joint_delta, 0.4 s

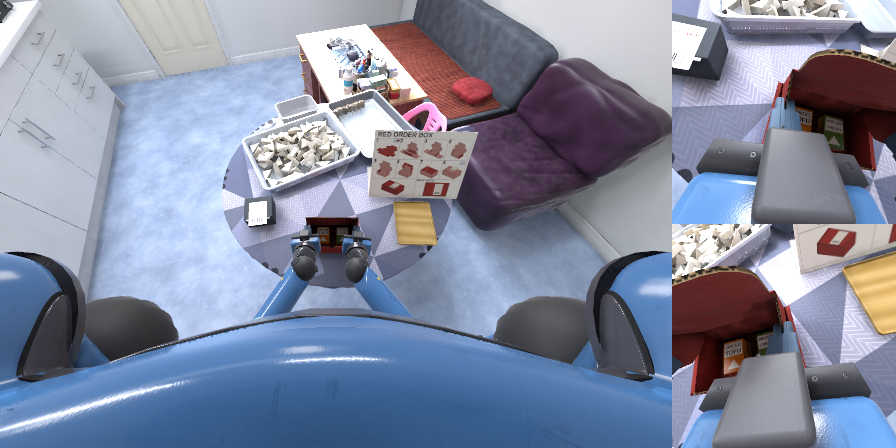R joints -37 -16 104 -48 -49 63, 474 -78 131, 85 -7 -52, -10 -99 -4, 2. L joints -30 -18 106 -42 -44 55, 477 107 133, 84 5 -53, 8 -100 4, 2. Torso joints 740. Base. Head 0 62. Camera 94 0 897, 47 0 -88, 0 -100 0

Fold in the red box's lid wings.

R445491364161546864498 L451482369094582932498 B500500500
